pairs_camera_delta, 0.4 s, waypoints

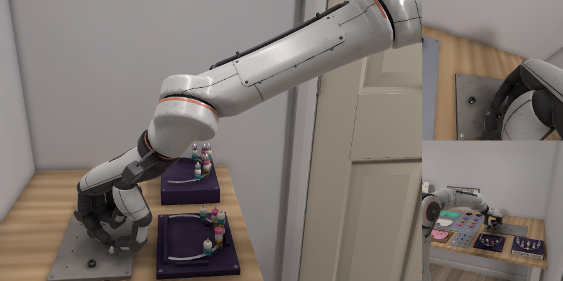R -163 179 712, -2 93 36, -89 -18 42, 2, tips 24 49 155, 25 85 157, 9 61 105, -14 57 94, -31 56 84. Base. Camera 440, 1 -93 -36

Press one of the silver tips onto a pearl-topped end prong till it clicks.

position x=-5 y=+10 z=+4 grip=-2 thumb thumb_x=+0 thumb_y=+5 thumb_z=+0 index index_x=+1 index_y=-5 index_z=+0 middle middle_x=+0 middle_y=+0 middle_z=+0 ring ring_x=+0 ring_y=+0 ring_z=+0 little little_x=+0 little_y=+0 little_z=+0 | base forward=+0 left=+0 turn_left=+0.0
